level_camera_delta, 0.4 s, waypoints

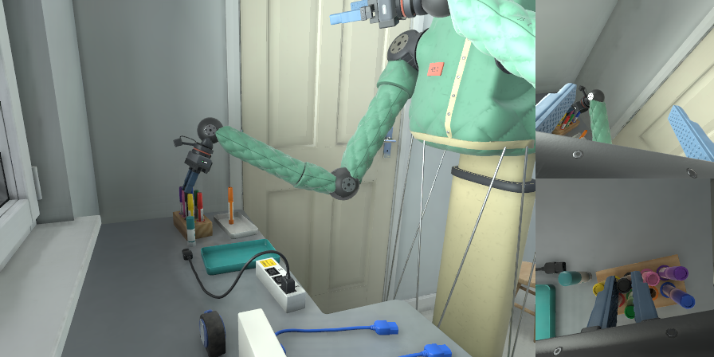R -268 344 1134, -38 90 -22, -50 0 87, 17. L 181 -156 893, -80 7 59, 53 -36 77, 110. Camera 503, 0 26 96, 100 0 0

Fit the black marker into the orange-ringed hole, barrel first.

R500406500500500500492 L500500500500500500500
